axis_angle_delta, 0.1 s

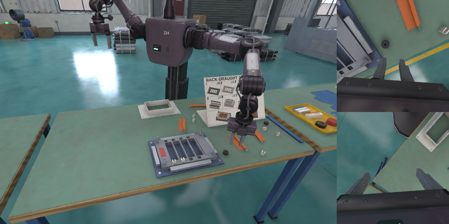R 344 -293 1213, 0 0 -100, 0 100 0, 110. L 422 585 906, 0 0 -100, -22 98 0, 29. Base. Camera 1105 599 1449, -74 -41 -54, -50 87 3

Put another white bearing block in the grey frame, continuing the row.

right position: 0.0 0.0 0.0
left position: -3.4 4.0 -0.2; rotation: -0.01 0.01 -1.00 6.0
base: 0.0 0.0 0.0
